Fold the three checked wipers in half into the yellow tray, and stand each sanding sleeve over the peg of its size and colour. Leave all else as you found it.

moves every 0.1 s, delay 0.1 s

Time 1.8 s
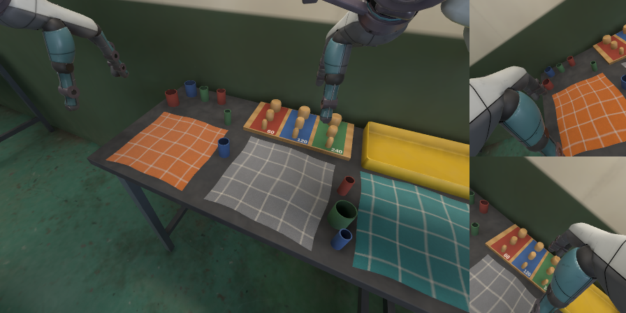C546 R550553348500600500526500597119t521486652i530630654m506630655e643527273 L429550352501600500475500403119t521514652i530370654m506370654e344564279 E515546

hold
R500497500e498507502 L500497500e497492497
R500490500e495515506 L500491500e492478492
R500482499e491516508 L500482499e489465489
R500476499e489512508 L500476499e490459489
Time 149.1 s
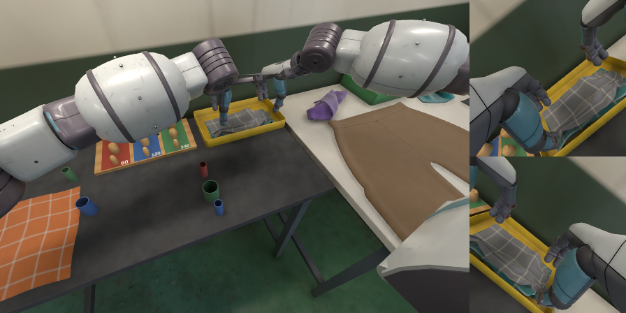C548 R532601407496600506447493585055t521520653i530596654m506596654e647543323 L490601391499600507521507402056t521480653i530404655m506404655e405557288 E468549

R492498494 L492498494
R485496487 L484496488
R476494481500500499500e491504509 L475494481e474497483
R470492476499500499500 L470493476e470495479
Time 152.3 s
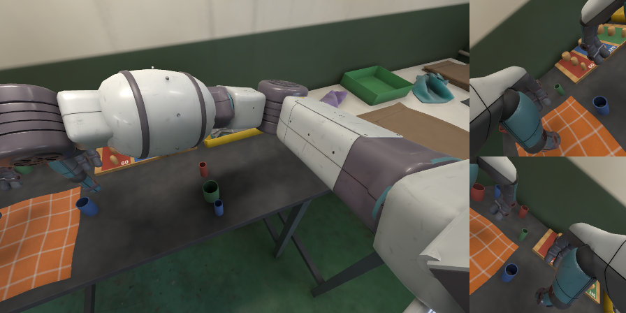C548 R414596319500600501447499585055t521520653i530596654m506596654e521568354 L370596303500600501521501402056t521480653i530404655m506404655e351544162 E468549

R462508474e459483489 L461508475
R463515475e462485488 L463515476
R465521478e466495486 L465521478
R470528480499500500500e471509483 L469528480
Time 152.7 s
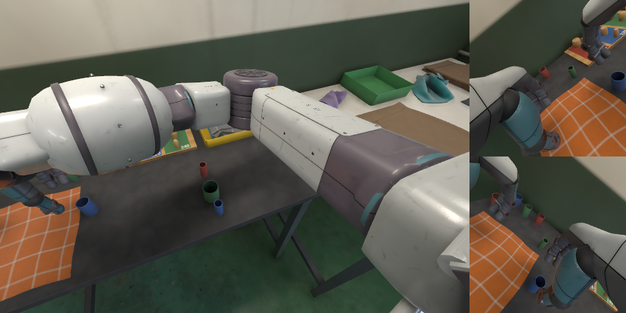C548 R397600308500600501447499585055t521520653i530596654m506596654e504562349 L354600293500600501521501402056t521480653i530404655m506404655e354542150 E468549

R479532486e482516486 L479532486
R488533492e492517490 L488532491
R495529496 L495528496499500500500
R498520500 L498520499
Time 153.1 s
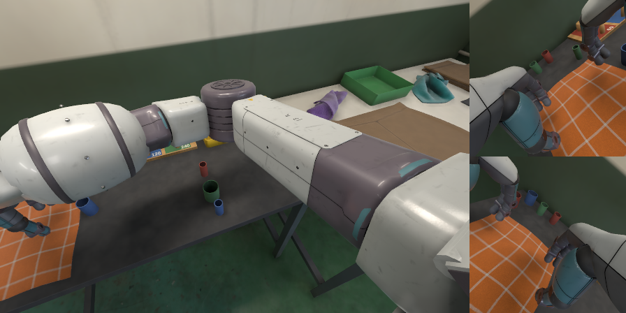C548 R389614302501600500447500585055t521520653i530596654m506596654e499569344 L346614287500600501521501402056t521480653i530404655m506404655e355543147 E468549

R500512500 L500511500
hold
hold
hold
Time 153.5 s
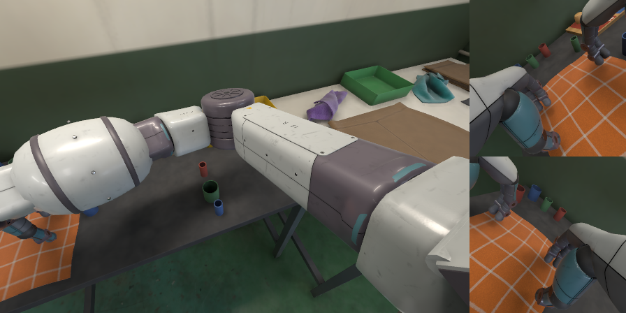C548 R389618302500600500447500585055t521520653i530596654m506596654e499571343 L346618287500600500521500402056t521480653i530404655m506404655e355544147 E468549

R500502500 L500502500
R500504500 L500505501
R500507500 L499507501
R500509501 L499509501
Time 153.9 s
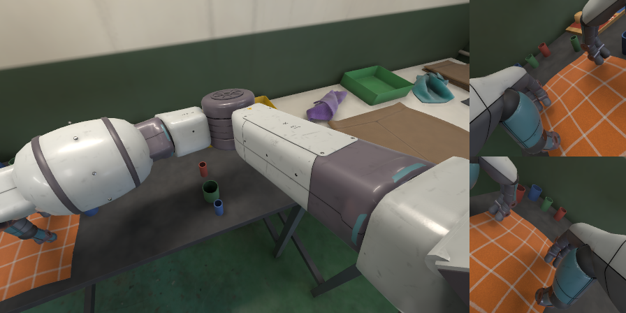C548 R389619302500600500447500585055t521520653i530596654m506596654e499572343 L346619287500600500521500402056t521480653i530404655m506404655e355544148 E468549

R500510501 L499509500
R500509501 L499509500
R500509500 L500509500
R500509500e501501500 L500509500
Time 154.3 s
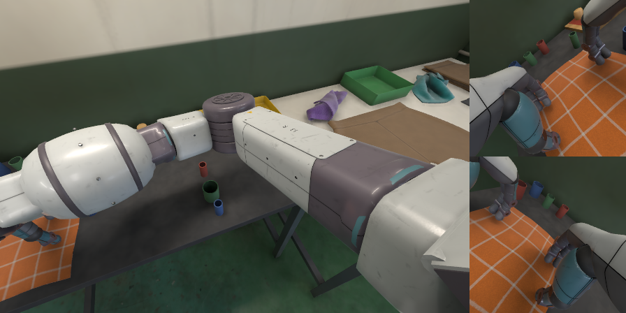C548 R389623303500600500447500585055t521520653i530596654m506596654e500574342 L345623287500600500521500402056t521480653i530404655m506404655e355545149 E468549

R500508500 L500507500
R500505501 L500504500
hold
hold
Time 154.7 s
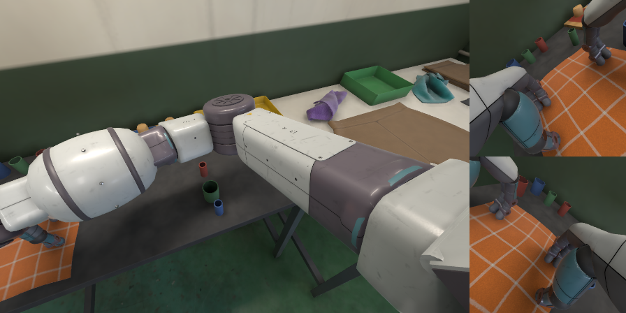C548 R389626303500600500447500585055t521520653i530596654m506596654e500574342 L345625287500600500521500402056t521480653i530404655m506404654e355546149 E468549

hold
R500501500t500505500i500497500m500497500 Lt500495500i500504500m500503500
Rt500507500i500495500m500495500 L500502499t500494500i500505500m500505500
Lt500494500i500505500
Rt500505500i500495500m500495500 Li500506500m500505500
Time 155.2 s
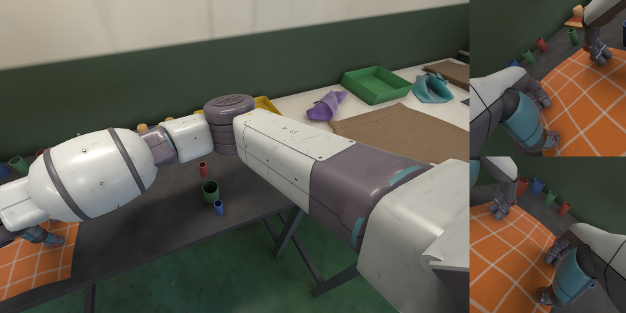C548 R389626303500600500447500585047t521525653i530592654m506593654e500574342 L345625287500600500521500402049t521476653i530408655m506406654e355546149 E468549

Rt500504500i500495500m500495500 Lt500496500i500506500m500505500
Rt500504500m500495500 Li500506500m500505500
Rt500505500i500495500m500495500 Lt500496500i500506500m500505500
Rt500505500i500495500m500495500 Lt500496500i500507500m500505500
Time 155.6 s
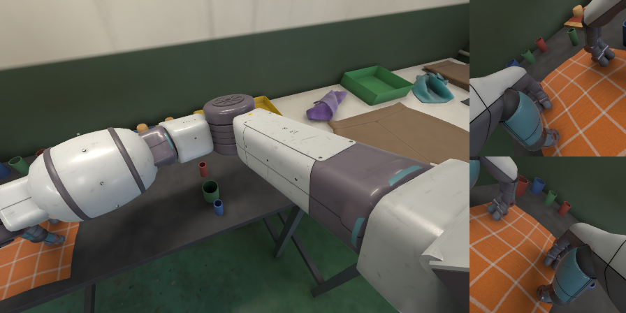C548 R389626303500600500447500585040t521527654i530587655m506588654e500574342 L345625287500600500521500402042t521474653i530413655m506410655e355546149 E468549

Rt500506500i500495500m499495500 Lt500495500i500507499m500505500
Rt500506500i500495500m499495500 Lt500496500i500509499m500505500
Rt500507499i500495500m500495500 L500503499t500495500i500509499m500505500
Rt500507499i500495500m500495500 L500503500500500500500t500495500m500505500
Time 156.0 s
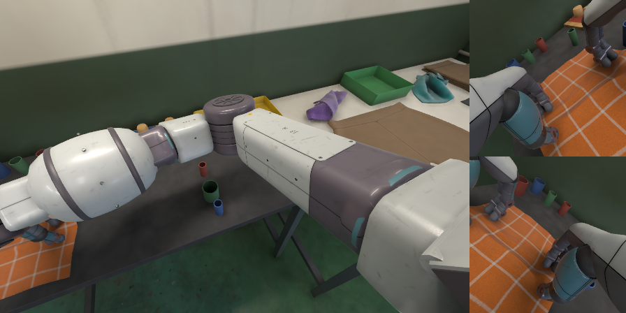C548 R389626303500600500447500585030t521532654i530582655m506582655e500574342 L345625287500600500521500402032t521470653i530419655m506417655e355546149 E468549

Rt500506500i500494500m500495500 Lt500495500i500506500m500505500
R500502500t500504500i500494500m500495500 Lt500498500i500506500m500505500
Rt500504500i500496499m500495500 Li500506500m500505500
Rt500505500i500498499m500495500 Li500508499m500505500
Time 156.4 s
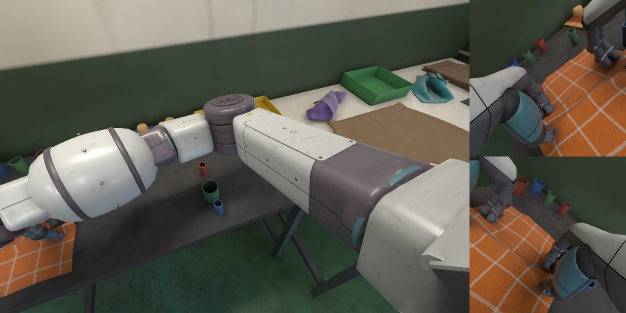C548 R389625303500600501447499585020t521538653i530580656m506576655e500574342 L345625287500600501521501402025t521469654i530424655m506423655e355546149 E468549

Rt500505500m500495500 Li500503499m500505500
Rt500505500m500494500 Lm500505500
Rt500506500m500494500 Lm500505500
Rt500506500m500494500 Lm500505500
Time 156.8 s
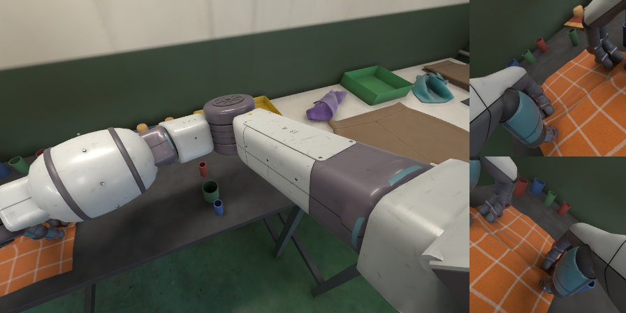C548 R389626303500600500447500585012t521542654i530579655m506569655e500574343 L345625287500600501521501402019t521467653i530427655m506429655e355546149 E468549

Rt500507500m500494500 Lm500506500
Rt500508499m500494500 Lm500506500
Rt500509499m500495500 Lm500506500
Rt500510498m500496499 Lm500506500
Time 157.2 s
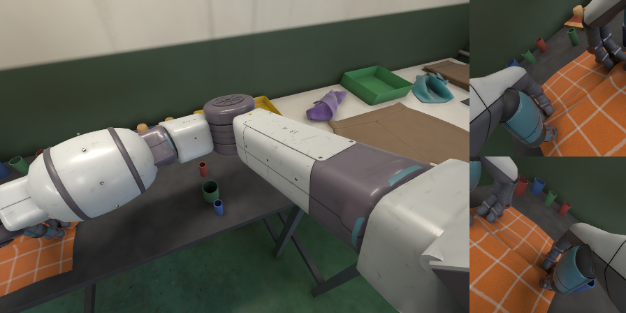C548 R389625302500600500447500585006t521545655i530578655m505564656e500574343 L345625287500600500521501402016t521468654i530427655m505435655e355546149 E468549

Rt500507498i500499500 Lt501486497i500507498m501504498
Rt502518495i500491498m501493497 Lt502474493i500515495m501507495
Rt503527490i499484495m501490495 Lt503466489i500520493m501510494
Rt504534485i499481493m501487493
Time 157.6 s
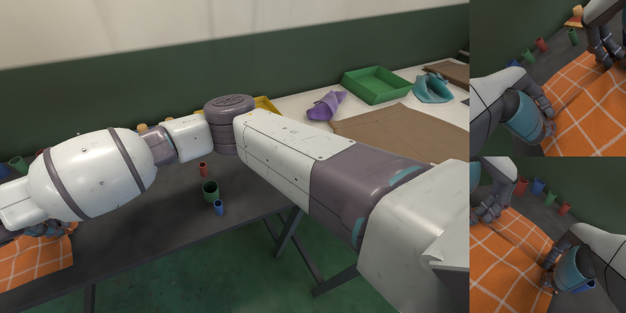C548 R389626303500600500447500585000t522549654i530573654m506563656e500574343 L345625287500600501521501402000t523454651i530436652m506439653e355546149 E468549

hold
Rm502487493 Lt502477491i498514494m501509496
Lt501476491
Rm504488494 Li498515494m501509496
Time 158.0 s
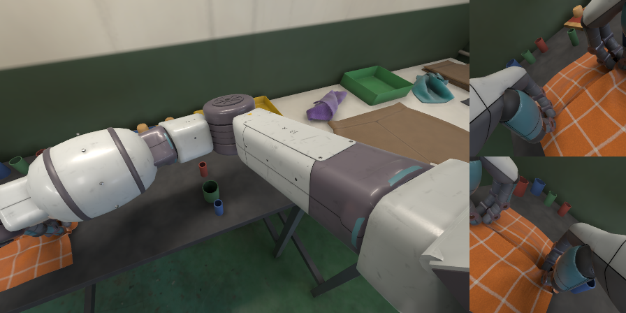C548 R389626303500600500447500585000t521551653i529571653m503563655e500574342 L345625287500600501521501402000t523454651i530436653m506440653e355546149 E468549

hold
Lt502475490i500516493
Li500516493
Lt502474490
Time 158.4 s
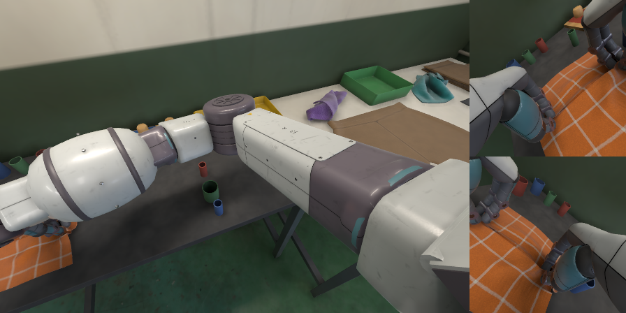C548 R389626303500600500447500585000t522551653i529571653m505563656e500574343 L345625287500600501521501402000t523454652i530436653m506441654e355546149 E468549

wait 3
Lt502474489i499517492
hold
hold
Li495514493
hold
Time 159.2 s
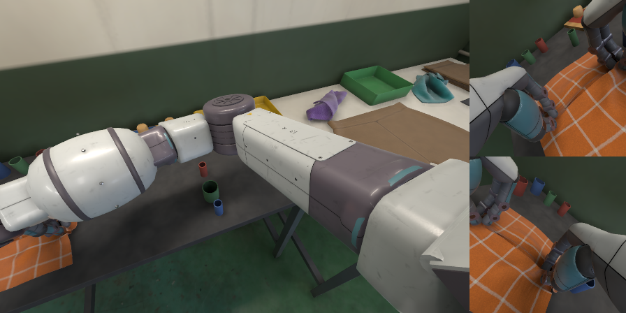C548 R389626303500600500447500585000t522551653i529571653m505563656e500574342 L345625287500600501521501402000t524454652i535439653m507441653e355546149 E468549

Li494514494
hold
Li497515493
Lt502474489
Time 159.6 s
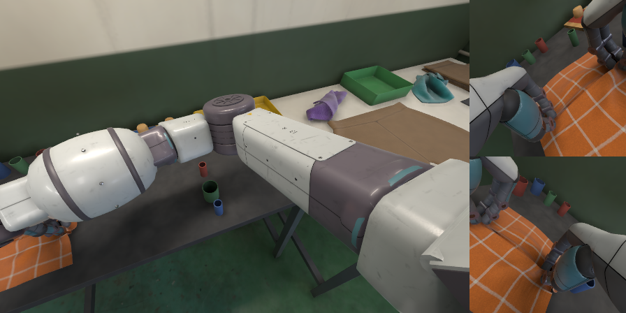C548 R389626303500600500447500585000t522551653i529571653m505563656e500574342 L345625287500600501521501402000t522453652i530438653m506441654e355546149 E468549

hold
hold
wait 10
R500500500 L499501499
R500498500 L499499499
